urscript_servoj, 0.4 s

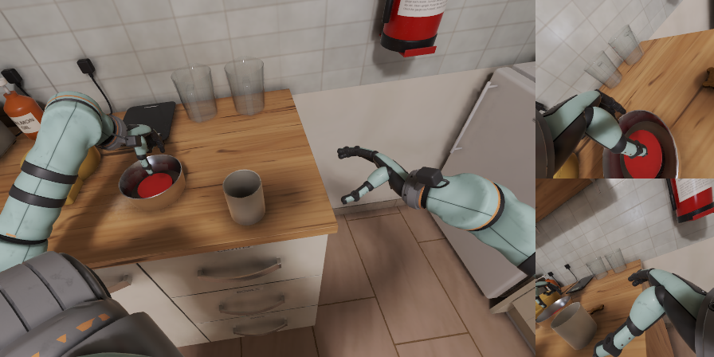R joints 73 24 -66 82 -80 23 -148, 473 189 126, -48 81 -34, 86 51 0, 81, tips 13 -20 98, 18 99 98, 4 100 99. L joints -16 50 51 121 88 -106 59, 313 566 101, 6 -9 -99, -84 -54 -1, 41, tips 12 -2 105, 12 -74 106, 5 -36 62. Torso joints 235. Camera 129 55 500, 50 47 -72, 61 -78 -8
servoj([1.2707, 0.4143, -1.1529, 1.4371, -1.3886, 0.3961, -2.5879]) # right
rq_move(0) # right
set_thumb([0.013, -0.020, 0.098]) # right
set_index([0.018, 0.099, 0.098]) # right
set_middle([0.004, 0.100, 0.099]) # right
servoj([-0.2793, 0.8687, 0.8873, 2.1045, 1.5412, -1.8529, 1.0245]) # left
rq_move(126) # left
set_thumb([0.012, -0.002, 0.105]) # left
set_index([0.012, -0.074, 0.106]) # left
set_middle([0.005, -0.036, 0.062]) # left
set_torso([0.235])

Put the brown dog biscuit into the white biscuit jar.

servoj([1.2724, 0.4155, -1.1539, 1.4392, -1.3899, 0.3947, -2.5838]) # right
set_middle([0.004, 0.100, 0.100]) # right
servoj([-0.1765, 0.7891, 0.7783, 2.1588, 1.4555, -1.7883, 1.2411]) # left
rq_move(168) # left
set_thumb([0.012, -0.011, 0.105]) # left
set_index([0.013, -0.066, 0.106]) # left
